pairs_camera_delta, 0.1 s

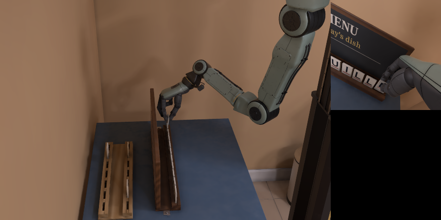R 12 29 1879, -13 93 34, -99 -10 -10, 0, tips 19 45 149, 30 65 150, 8 65 150, -14 52 67. Camera 1060, 0 -86 -50

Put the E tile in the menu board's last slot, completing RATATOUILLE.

position x=+0 y=+3 z=+3 rotation rx=+0.1 ry=+0.0 rz=+0.0 grip=-1 thumb thumb_x=+1 thumb_y=+10 thumb_z=-3 index index_x=-1 index_y=-5 index_z=-2 middle middle_x=+0 middle_y=-5 middle_z=-2 ring ring_x=+0 ring_y=+0 ring_z=+0
